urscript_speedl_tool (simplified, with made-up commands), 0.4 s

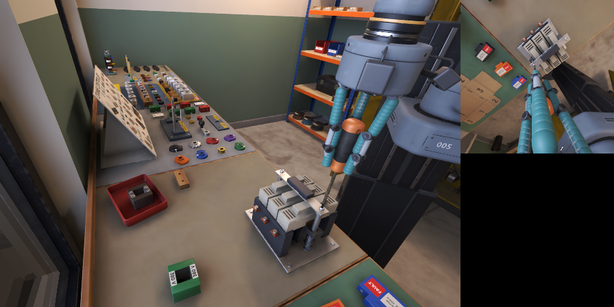R 210 225 341, -2 100 3, -48 -3 87, 28. Base. Camera 1345, 2 54 84, 100 -4 0

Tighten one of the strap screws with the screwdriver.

speedl(in_tool([-0.002, -0.002, 0.000, -0.02, -0.05, 2.14]), a=5)
rq_move(217)
set_base([0.000, 0.000, 0.000])
